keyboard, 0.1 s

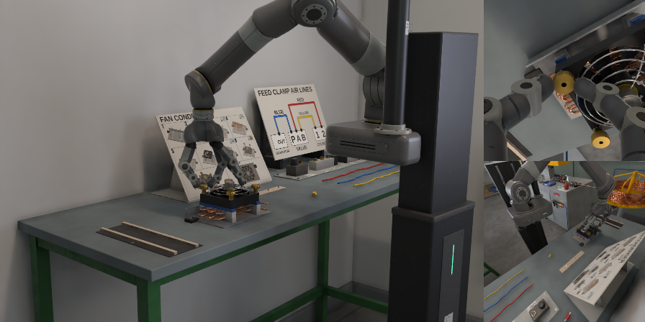R -108 360 1621, 0 100 -1, 96 0 29, 19, tips 0 -22 176, 30 113 167, 0 20 178, -30 104 171. Base. Camera 466, 0 18 98, 100 0 0

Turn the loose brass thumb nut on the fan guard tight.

> r1 x15 thumb 0 -1 0 middle 0 3 1
